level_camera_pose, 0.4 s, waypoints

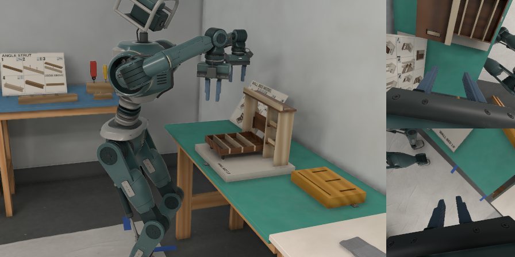R 81 355 1396, 0 100 0, 97 0 -24, 24. L 227 406 1974, 1 100 0, -94 1 -34, 55. Base. Camera 744, 1 32 95, 100 -3 0
R520589599500600500597500476024 L557602743501600500406501466055 B500500500

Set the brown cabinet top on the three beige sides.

L544601768500600500406500466055
